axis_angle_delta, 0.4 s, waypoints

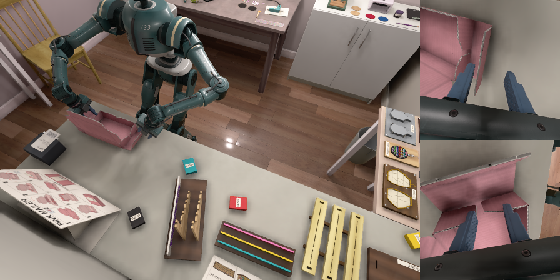R 504 -92 60, -18 13 -97, -98 -10 17, 39. L 474 238 96, 5 -49 -87, -5 87 -50, 45. Base. Camera 884 806 976, -49 -26 -83, -47 88 1

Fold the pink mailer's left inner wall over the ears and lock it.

right position: 0.2 -0.1 -0.8; rotation: -0.72 -0.46 -0.52 0.4; gripper: 4.0
left position: 0.3 -0.9 -3.6; rotation: 0.06 0.52 0.85 2.5
base: 0.0 0.0 0.0
